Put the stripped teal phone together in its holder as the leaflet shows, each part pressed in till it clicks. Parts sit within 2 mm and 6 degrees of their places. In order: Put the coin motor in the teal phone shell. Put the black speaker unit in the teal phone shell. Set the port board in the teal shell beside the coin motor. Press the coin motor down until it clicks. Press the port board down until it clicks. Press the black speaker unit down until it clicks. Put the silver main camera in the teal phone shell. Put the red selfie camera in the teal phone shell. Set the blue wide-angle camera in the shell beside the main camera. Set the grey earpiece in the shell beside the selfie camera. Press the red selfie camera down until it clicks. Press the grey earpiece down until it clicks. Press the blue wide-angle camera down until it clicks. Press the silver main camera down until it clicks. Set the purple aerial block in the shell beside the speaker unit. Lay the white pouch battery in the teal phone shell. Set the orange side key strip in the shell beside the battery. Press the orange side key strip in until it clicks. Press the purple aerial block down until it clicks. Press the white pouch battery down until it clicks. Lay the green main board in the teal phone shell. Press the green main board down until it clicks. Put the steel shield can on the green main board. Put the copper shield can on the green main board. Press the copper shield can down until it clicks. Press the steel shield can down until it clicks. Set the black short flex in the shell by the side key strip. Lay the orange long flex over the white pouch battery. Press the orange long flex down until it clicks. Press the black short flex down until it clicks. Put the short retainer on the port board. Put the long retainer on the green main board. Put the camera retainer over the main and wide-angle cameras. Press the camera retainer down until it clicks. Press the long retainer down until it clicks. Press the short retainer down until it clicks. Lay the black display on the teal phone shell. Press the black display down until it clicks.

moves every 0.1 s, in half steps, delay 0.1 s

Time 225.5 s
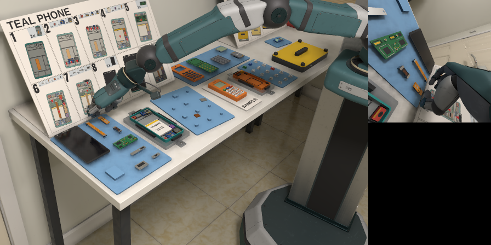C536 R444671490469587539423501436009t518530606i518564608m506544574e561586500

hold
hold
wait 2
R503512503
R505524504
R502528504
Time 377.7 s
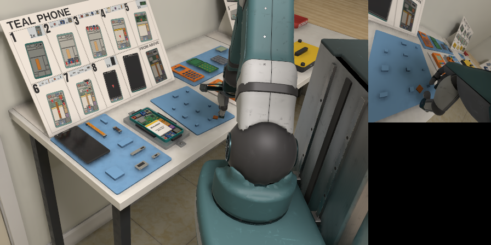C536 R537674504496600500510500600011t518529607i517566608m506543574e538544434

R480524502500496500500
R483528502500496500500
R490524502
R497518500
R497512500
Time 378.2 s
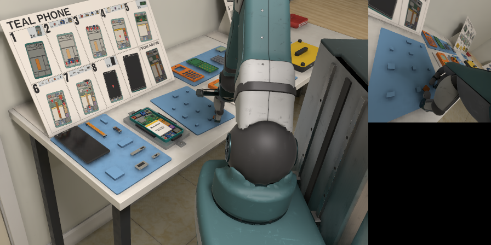C536 R534679505496600500508500600011t518529607i517566608m506543574e536548437

R498506499
hold
Rt500505500i500495500
hold
hold
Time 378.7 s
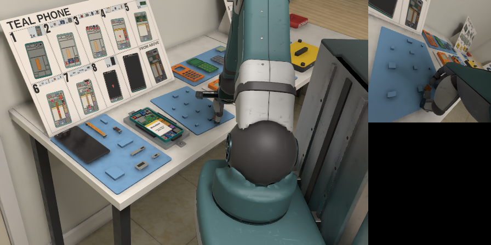C536 R534680505496600500508500600009t517530606i518564607m506543574e536548438

Ri500496500
Ri500496500
Rt500502500i500496500
Rt500499500i500499500
Rt500501498i500498498m500500497
hold
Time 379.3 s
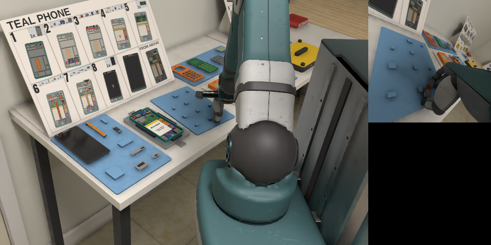C536 R534680505496600500508500600005t517532606i518561608m506543574e536548438

Rt501503499i501496499m500500497
R501500498m500500497
Rm500500497
R500500500t500503499m500500497
R498496499
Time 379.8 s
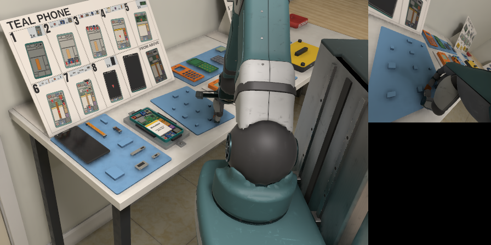C536 R534680505496600500508500600004t518532606i519560607m506544569e536548438

R498492499m500500497
R500484500
R500478500
R500466500t500504498m500501498
R500454500
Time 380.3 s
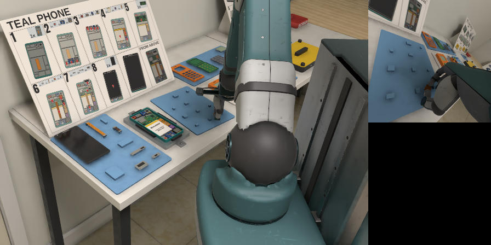C536 R534677505496600500507500600004t518532607i519560608m506544566e536546436

R500442500
R501440498
R500460500
R500484500
hold
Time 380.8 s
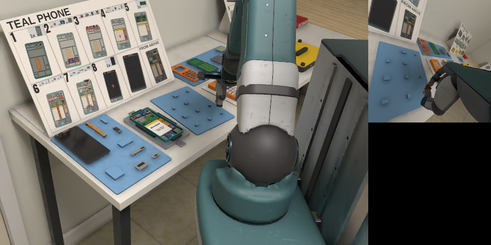C536 R534665505496600500508500600005t518532607i519560608m506545564e536538428

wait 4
R499502502
hold
hold
hold
B500500501
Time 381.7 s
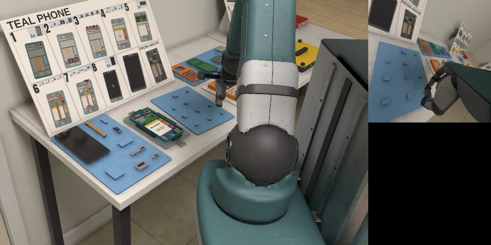C536 R534665505496600500507500600005t518532607i519560608m506545564e536538428

B496500507
B489500517
B480500528
R501498498 B472499535
B465499544
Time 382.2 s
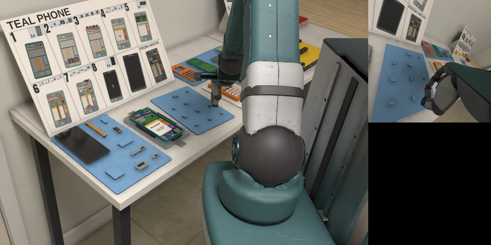C536 R529665504496600500501500600005t518532607i519560608m506545564e537538428

R498500499500498500500 B459499553
B454499561
B450498568
B448498574
R497500500 B447498577
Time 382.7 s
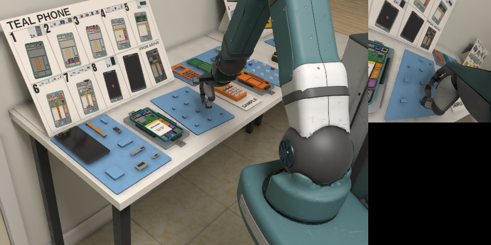C536 R522665501497600499478500598005t518532607i519560608m506545564e546538428

B449498576
B451498575
R500500500 B454498571
B459499564
R500500500 B465499555
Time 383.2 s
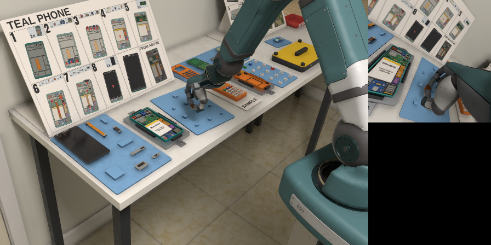C536 R514665495497600498453500588005t518532607i519560608m506545564e557538431

B472500545
R500500500 B479500533
B488500520
hold
R500500500
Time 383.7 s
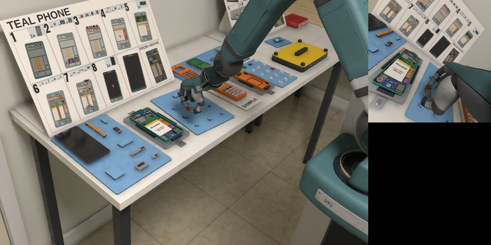C536 R511665492497600498441500581005t518532607i519560608m506545564e562538434

hold
hold
R483502504501496498500 B500500500
R462506508501492498500
R437512513503486497500
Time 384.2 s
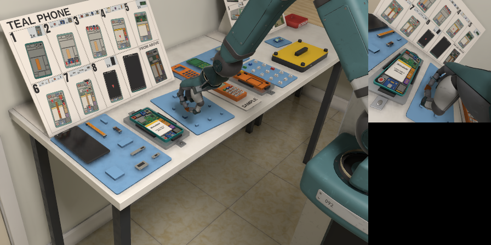C536 R509665492498600498440500580005t518532607i519560608m506545564e561539434

R421514518504482495500
R408516520507478495500
R408518520507480495500
R425520516505484497500
R446522510504490498500
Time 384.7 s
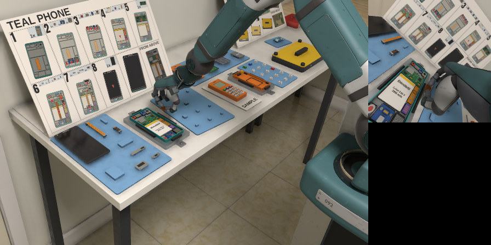C536 R490669497502600502429500570005t518532607i519560608m506545564e551548438

R471524504
R490522500502498501500
R498514499
hold
hold
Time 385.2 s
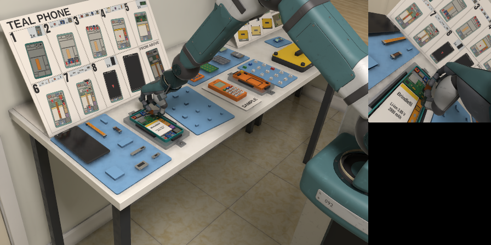C536 R483674498503600503425500566005t518532607i519560608m506545564e547555440

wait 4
R502500501
Rt501503499
hold
hold
R498504499
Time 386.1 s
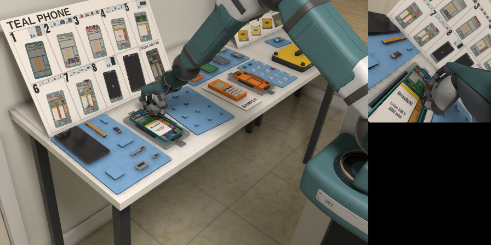C536 R483674499503600503425500566005t518532607i519560608m506545564e547555440

R498508499
R498510499
R498508499
R500506497
R501504498
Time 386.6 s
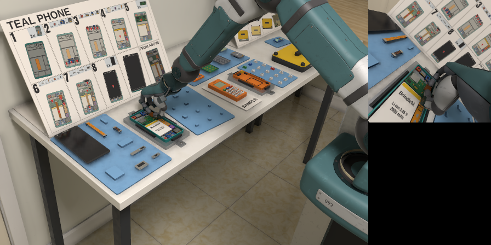C536 R483676498502600503425500566005t518532607i519560608m506545564e546556440

R500502500
hold
Rt500501500i500499500
Rt500499500i500501500
Rt500496501i500503500
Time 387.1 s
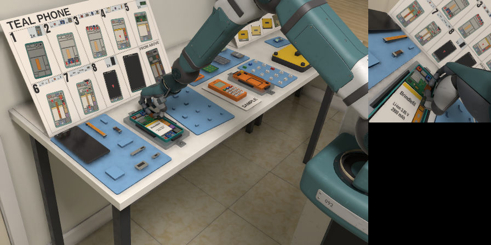C536 R483676498502600503425500566005t518532607i519560608m506545564e546556441

Rt500496500i500504500
Ri500504500m500500502
Rt500499499i499503500
R500500500i499503500
R500498500i499503501
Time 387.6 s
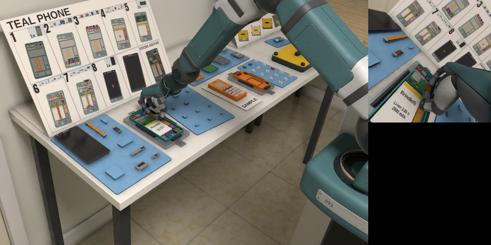C536 R483677498502600503425500566010t518528607i519563607m506545566e546556441

R500492500i499504501
R500482500
R503472500m500499501
R510464498t500501500i500499500m500499504
R514458496m500499505
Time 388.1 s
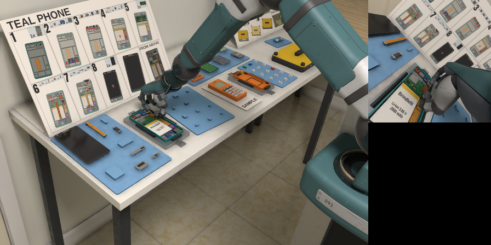C536 R483673498502600503425499566012t518528606i517566608m506544567e547554440

R514456496m500500506
R508470496t499500500
R504488498498500499500m500500503
hold
hold
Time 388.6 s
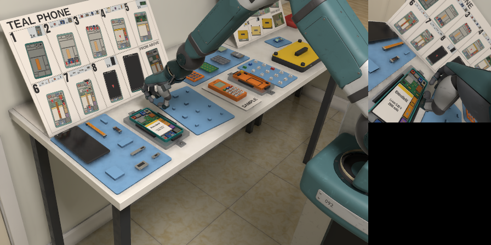C536 R486665497503600503425500566010t517529606i518565608m506543574e550548437

hold
Rt513506502i500505503m500500505
Rt535523500i498534510m498511532
Rt546541489i502560502m497554551
Rt536553475i507566487m498598530
Rt509555467i508545480m500598495
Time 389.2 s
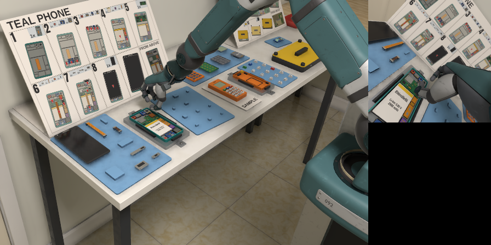C536 R486665497503600503425500566013t550547608i516597618m504554608e550548437

Rt490540473i508520486
Rt487521486i504504496m501512492
Rt492504499i503495504m500492506
Rt496492510i503489509m500448521
Rt490484517i503478517m501405496
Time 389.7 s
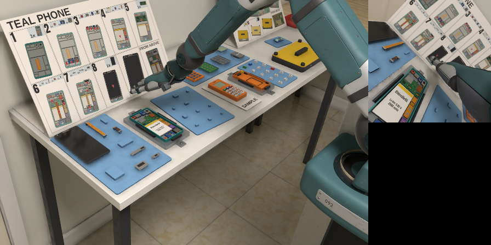C536 R486665497503600503425500566024t558603574i526640601m504645610e550548437

Rt479480517i502476517m501407456
Rt475485511m500444442
Rt480494504
Ri500496502
Ri500497501m500500493
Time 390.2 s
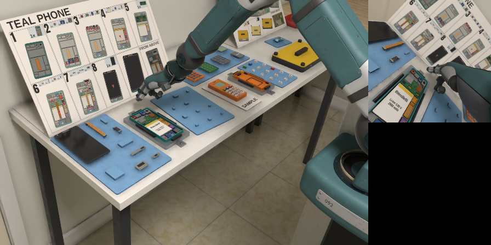C536 R486665497503600503425500566000t538587598i529613621m505540571e550548437

R501502498t499489499m500501495
R512504492502502504500t499494501
R526506480504506508500t499497500
R541506469507508514500
R550510464507508516500
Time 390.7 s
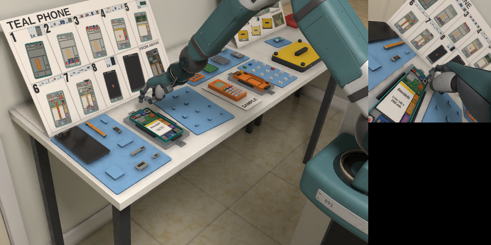C536 R488666495500600504427497568000t533579595i529610622m505541564e551547436

R543520470505508512500
R526528480504506508500
R510530490
R503524497
R501518498
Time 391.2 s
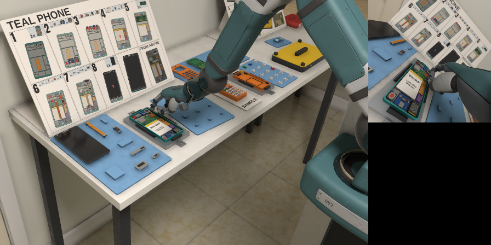C536 R496671489491599509431487571000t533578594i529610622m505541564e553545436

R501514498
R501516498
R501520498
R503522497
R503522497
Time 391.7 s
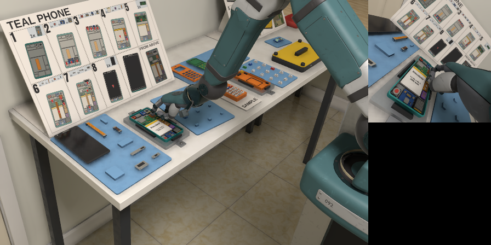C536 R496676489491599509431487571000t533578594i529611621m505541564e551548438

R503526497
R504528498i500496502
R504530498i500494502
R503530500
Ri501492503
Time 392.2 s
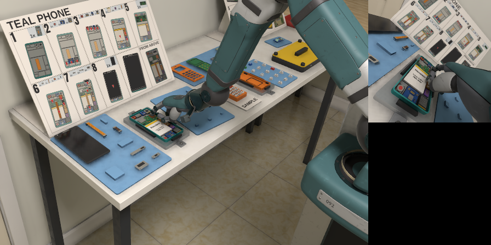C536 R497677488488599512432483571000t533578594i528616619m505541564e550550439

R503524503i501489504
R501512506i501488505
R498500506i501487505
R496488507i501487505
R498482506i502491504
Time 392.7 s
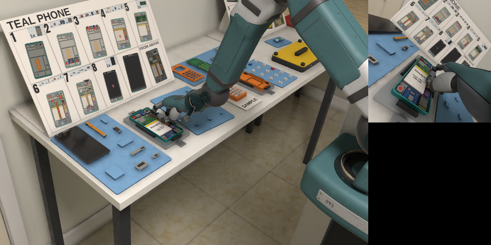C536 R496677488488599512432483571000t533578594i528613620m505541564e550550438

R500476503i501491503
R502474501
R502482501i499503499
R500492500i499507498
hold
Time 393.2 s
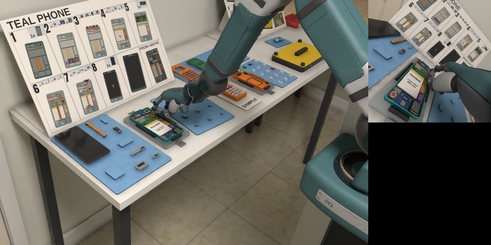C536 R496672489491599509431487571000t533578594i529603624m505541564e552546436

Ri500504499
R498500499
R490500490500496500500
R481500479500494500500
R474502471500492500500
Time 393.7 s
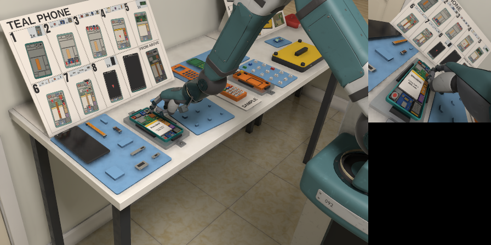C536 R495672488491599509430488570000t533578594i529610622m505541564e552546436

R474502471500492500500
R479506478500494500500
R484510484500496500500
R492512491
R495510496
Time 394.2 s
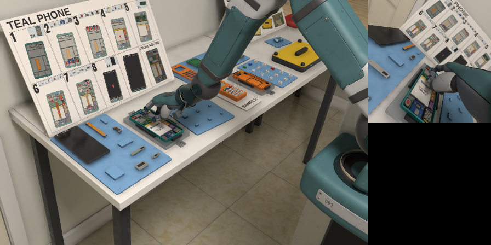C536 R490673482491599508426488566000t533578594i529610622m505541564e549546434

R500514497
R503520497
R503522497
R505522497
R504526498i500498501
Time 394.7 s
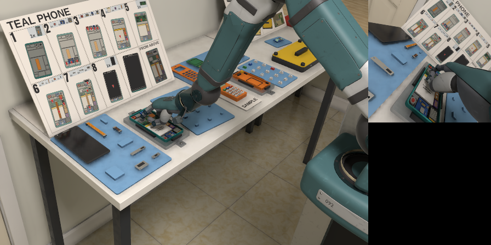C536 R490676482489599509427486566000t533578594i529613620m505541564e547549435

R504528498
R504530498i500494502
R503530500i501492503
Ri501491503
Ri501488505
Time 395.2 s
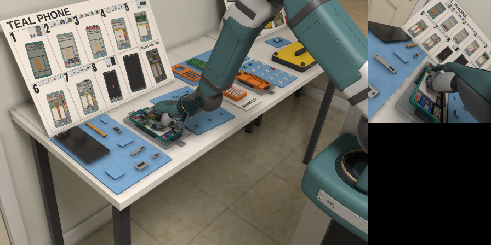C536 R490678481486598511427482566000t533578594i528617618m505541564e546551436

R502512504i501487505
R498500506i501486505
R496488507i502486505
R498482506i502490504
R500476503i501490503
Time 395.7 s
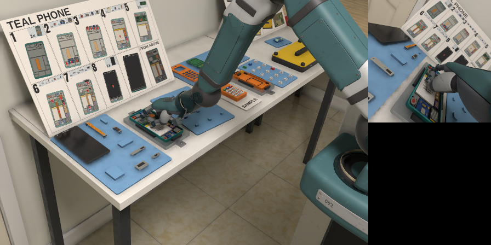C536 R489676482489599510427485567000t533578594i529609621m505541564e547549435

R502472501i500493502
Ri499503500
R500492500i499507498
Ri499508498
hold
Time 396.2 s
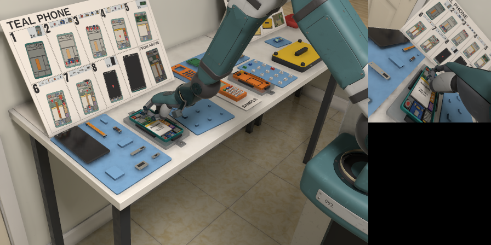C536 R489672482491599508426487566000t533578594i529607623m505541564e549546433

R500498500
R500484500
R500470500
R500476500
hold
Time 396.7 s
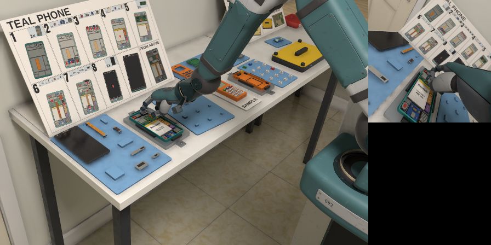C536 R489668482491599509426487566000t533578594i529610622m505541564e551544432

hold
hold
R500498500
Rt500498502i499500500
Rt499484517i496499501m500500502
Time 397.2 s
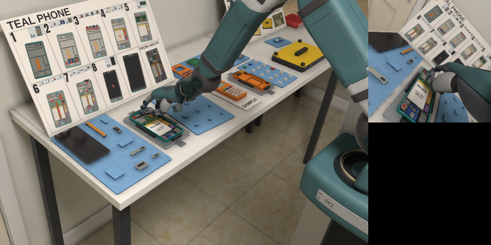C536 R489667482491599508426488566000t533578595i529610622m505541564e551543431

Rt494457530i491497502m500501505
Rt489431528i489496502m501500506
Rt487431514m501502508
Rt487448501i495497501m501502505
Rt492472496m500503504
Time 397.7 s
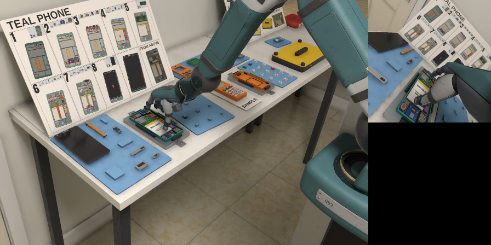C536 R489667482491599508426488566051t522508627i517607624m506541572e551543431

Rt496487497
hold
R493500499498498499500t499513501i499489502
R480502499t500511501
R460504501498494496500t500512500i500486498
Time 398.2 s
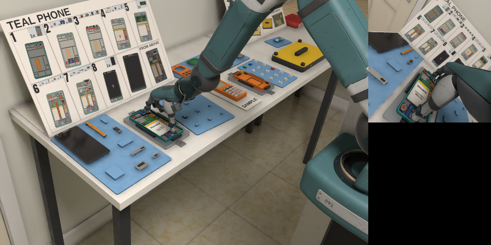C536 R488667482491599508426488566061t515495625i515599625m506544574e551543431

R440504500497490495500t500508496i500489494
R425504500496488492500t500510489i501489487
R412506500495488491500t500512483i501489484
R410506499495488491500t500509486i501490488
R420508499496490492500t500509493i500494496
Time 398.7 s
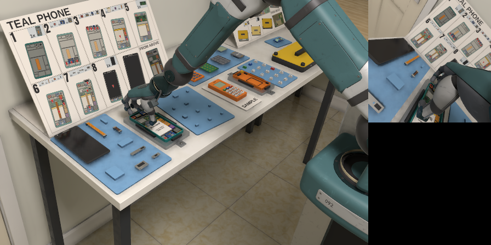C536 R471669482497600504420496559033t516513612i516578610m506544574e544549431

R440510500497492495500t500502500i500499500m500500499
R462516500t500502499i500497500m500499500
R481516498500498500500t500502498
Rt500502498
Ri500499499
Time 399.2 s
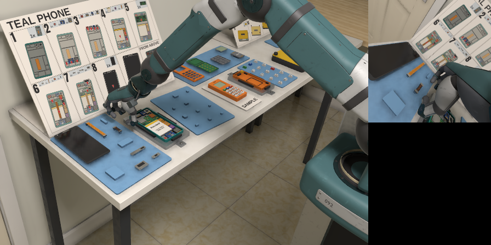C536 R460672482501600502417500555024t516519607i516573608m506543574e537558432

Rt501502500i501497499m500501499
Ri500500499m500501500
R495506496t500501499i500498499m500500499
R489516488500498500500t500501500i500501501m500500501
R486522486i500501501
R490524490500498500500
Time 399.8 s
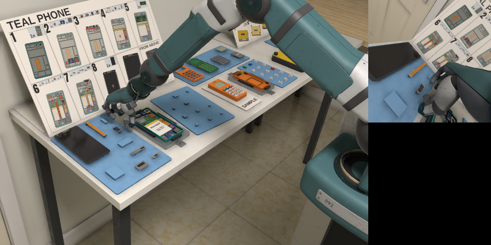C536 R459673481501600502416500555021t516521606i517571607m506543574e536559432

R495520493
R498516496
hold
R500504500
hold
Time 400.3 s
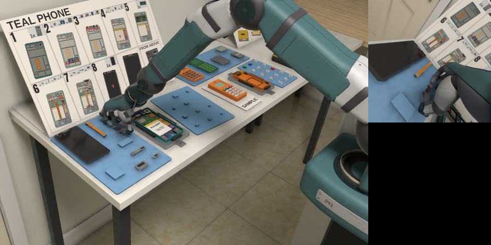C536 R458678480501600502416500554021t516522607i517572608m506544575e535562432

Rt501505500i501495500
hold
Ri501495500
Ri500495500
Rt500499499i500498499m500500499
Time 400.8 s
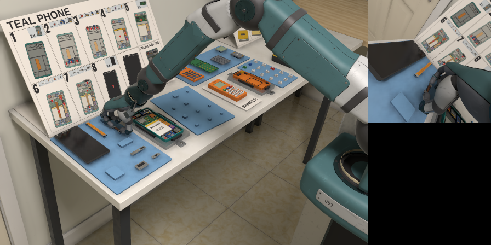C536 R458678480501600502416500554015t517525607i518568608m506544575e535562432

Rt500501498i500497498m500500497
R500498500t500502498
R500494500t500504499i500497499m500500497
R500488500m500500497
R500482500i501496499m500500497
